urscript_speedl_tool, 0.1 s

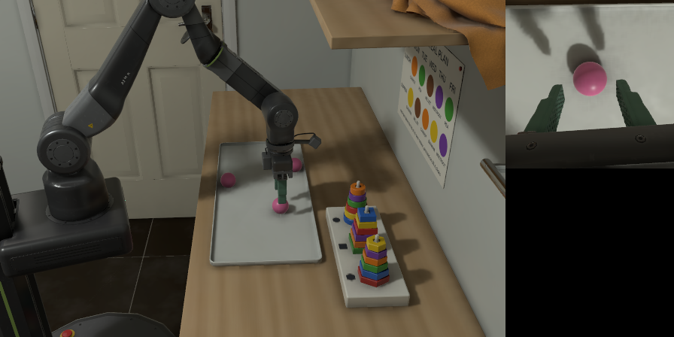R 50 756 1189, 0 100 0, 9 0 -100, 56. Base. Camera 1619, -1 50 87, 100 3 0

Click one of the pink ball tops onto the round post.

speedl(in_tool([-0.001, 0.001, 0.084, 0.00, 0.00, 0.00]), a=5)
rq_move(124)
set_base([0.000, 0.000, 0.00])
